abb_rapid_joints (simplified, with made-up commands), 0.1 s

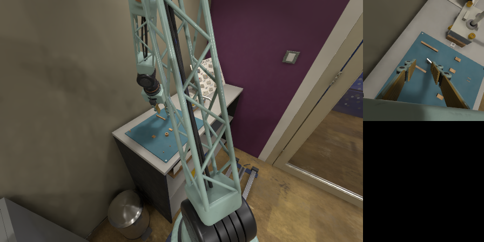R joints 28 26 127 -67 18 102, 601 -408 69, 17 -40 -90, -92 -39 1, 55. Torso joints 46. Head -53 39. Camera 31 142 618, 46 -62 -63, -80 -60 0
MoveAbsJ [27.8,26.1,126.5,-67.3,17.7,102.5], v10, fine, tool0;
g_MoveTo 55.2;
Set_torso [45.9];
Set_head [-53.2,39.3];

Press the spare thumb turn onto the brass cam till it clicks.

MoveAbsJ [29.8,25.5,125.6,-54.6,15.4,83.6], v600, fine, tool0;
Set_head [-53.1,39.2];
